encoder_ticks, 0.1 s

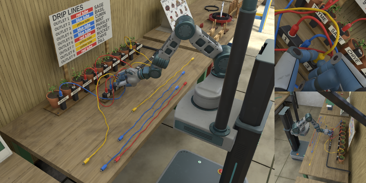R joints 91 -117 46 114 10 -42 104, 596 40 67, 85 27 -45, 27 -96 -5, 3, tips 0 -20 158, -17 0 123, 0 3 149, 23 0 94. Torso joints 550. Base. Camera -217 1057 916, 45 -68 -58, -84 -54 -1
3089,719,2568,3345,2159,1565,3227,3,0,-20,158,-17,0,123,0,3,149,23,0,94,550,0,0,2048

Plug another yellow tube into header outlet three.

3085,722,2590,3337,2161,1556,3231,0,0,-4,150,-24,0,113,0,-10,140,24,0,98,550,0,0,2048
